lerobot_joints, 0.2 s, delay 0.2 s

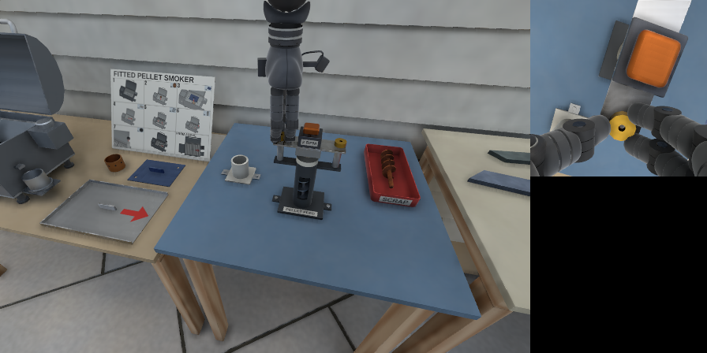R joints 139 3 -113 105 -57 42 -9, 601 181 221, -1 0 -100, -91 -41 1, 13, tips 0 -19 176, 15 17 178, -15 16 177. Torso joints 463. Base. Camera 134 30 507, 70 28 -65, 37 -93 0
{"j1.pos": 138.9, "j2.pos": 2.6, "j3.pos": -112.5, "j4.pos": 104.7, "j5.pos": -57.1, "j6.pos": 42.4, "j7.pos": -9.5, "grip.pos": 9, "thumb_x.pos": 0.0, "thumb_y.pos": -18.8, "thumb_z.pos": 175.9, "index_x.pos": 15.2, "index_y.pos": 17.3, "index_z.pos": 177.8, "middle_x.pos": -15.2, "middle_y.pos": 16.2, "middle_z.pos": 177.4, "t1.pos": 462.8, "forward.pos": 0.0, "left.pos": 0.0, "turn_left.pos": 0.0}

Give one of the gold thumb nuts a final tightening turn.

{"j1.pos": 136.6, "j2.pos": 3.3, "j3.pos": -109.6, "j4.pos": 104.3, "j5.pos": -61.6, "j6.pos": 41.1, "j7.pos": 14.7, "grip.pos": 0, "thumb_x.pos": 0.0, "thumb_y.pos": 4.0, "thumb_z.pos": 165.1, "index_x.pos": 15.2, "index_y.pos": -0.2, "index_z.pos": 170.7, "middle_x.pos": -15.2, "middle_y.pos": -0.5, "middle_z.pos": 170.6, "t1.pos": 463.0, "forward.pos": 0.0, "left.pos": 0.0, "turn_left.pos": 0.0}
